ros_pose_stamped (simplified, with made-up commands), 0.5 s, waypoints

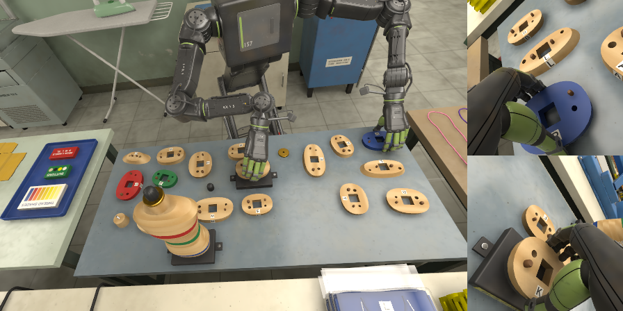R 515 -173 67, -7 -30 -95, 97 -25 0, 79, tips 14 1 124, 20 95 125, 4 96 125, -13 88 121, -27 91 109. L 529 326 18, -1 -1 -100, -97 25 0, 87, tips 15 6 124, 21 -96 126, 4 -96 125, -12 -96 122, -28 -98 106. Base. Camera 971 -295 738, -62 8 -78, 27 96 -11
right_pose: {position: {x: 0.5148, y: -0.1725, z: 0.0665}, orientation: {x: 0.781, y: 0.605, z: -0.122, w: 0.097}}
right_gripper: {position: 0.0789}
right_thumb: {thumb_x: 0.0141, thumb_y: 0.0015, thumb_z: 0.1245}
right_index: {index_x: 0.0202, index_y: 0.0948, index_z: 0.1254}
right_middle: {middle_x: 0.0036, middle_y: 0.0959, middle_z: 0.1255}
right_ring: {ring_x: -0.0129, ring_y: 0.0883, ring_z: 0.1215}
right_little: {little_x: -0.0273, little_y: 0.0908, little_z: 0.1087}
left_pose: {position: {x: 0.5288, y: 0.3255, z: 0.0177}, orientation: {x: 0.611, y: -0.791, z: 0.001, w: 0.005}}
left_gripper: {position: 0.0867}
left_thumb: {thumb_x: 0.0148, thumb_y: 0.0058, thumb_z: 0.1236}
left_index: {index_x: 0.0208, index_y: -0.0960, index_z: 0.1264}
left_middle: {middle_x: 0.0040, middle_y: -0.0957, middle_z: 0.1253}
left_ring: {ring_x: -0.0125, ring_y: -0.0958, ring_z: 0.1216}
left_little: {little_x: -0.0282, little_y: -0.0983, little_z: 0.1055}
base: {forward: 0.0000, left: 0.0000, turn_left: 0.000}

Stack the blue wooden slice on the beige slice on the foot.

right_pose: {position: {x: 0.5143, y: -0.1706, z: 0.0696}, orientation: {x: 0.781, y: 0.606, z: -0.120, w: 0.096}}
right_gripper: {position: 0.0960}
right_thumb: {thumb_x: 0.0141, thumb_y: -0.0117, thumb_z: 0.1234}
right_index: {index_x: 0.0203, index_y: 0.1047, index_z: 0.1247}
right_middle: {middle_x: 0.0036, middle_y: 0.1050, middle_z: 0.1256}
right_ring: {ring_x: -0.0129, ring_y: 0.1029, ring_z: 0.1216}
right_little: {little_x: -0.0283, little_y: 0.1033, little_z: 0.1027}
left_pose: {position: {x: 0.5279, y: 0.3263, z: 0.0178}, orientation: {x: 0.611, y: -0.791, z: 0.001, w: 0.004}}
left_gripper: {position: 0.0680}
left_thumb: {thumb_x: 0.0158, thumb_y: -0.0317, thumb_z: 0.1265}
left_index: {index_x: 0.0199, index_y: -0.0807, index_z: 0.1291}
left_middle: {middle_x: 0.0039, middle_y: -0.0859, middle_z: 0.1257}
left_ring: {ring_x: -0.0125, ring_y: -0.0964, ring_z: 0.1216}
left_little: {little_x: -0.0282, little_y: -0.0969, little_z: 0.1057}
